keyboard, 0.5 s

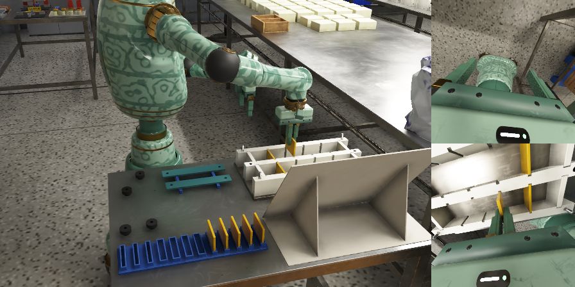R 253 636 1211, 0 100 -1, -97 0 -24, 5. L 133 708 1655, 0 100 0, 24 0 -97, 110. Base. Camera 1545, 0 47 88, 100 -1 0

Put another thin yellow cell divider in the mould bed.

R> f8 s1 x5
